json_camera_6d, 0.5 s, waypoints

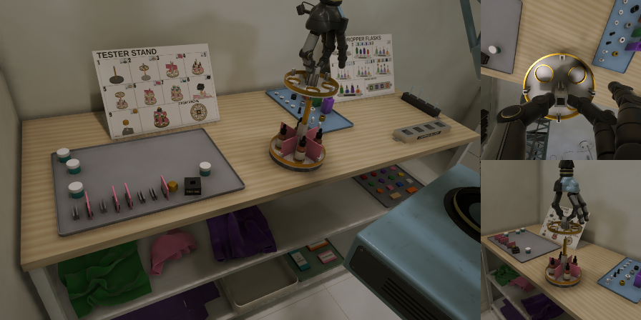R 226 -285 994, -9 78 62, 76 -36 55, 17, tips 0 -21 174, 30 94 176, 0 19 177, -30 97 176. Camera 684, 10 -80 -60
{"arm": {"position": [0.226, -0.285, 0.994], "rotation": [-0.649, -0.519, 0.557, 0.756, -0.358, 0.548], "gripper": 0.017, "thumb": [0.000, -0.021, 0.174], "index": [0.030, 0.094, 0.176], "middle": [0.000, 0.019, 0.177], "ring": [-0.030, 0.097, 0.176]}}

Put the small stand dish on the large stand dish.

{"arm": {"position": [0.227, -0.217, 1.049], "rotation": [-0.656, -0.515, 0.552, 0.751, -0.372, 0.545], "gripper": 0.002, "thumb": [0.000, 0.006, 0.162], "index": [0.030, 0.094, 0.176], "middle": [0.000, -0.022, 0.153], "ring": [-0.030, 0.097, 0.176]}}
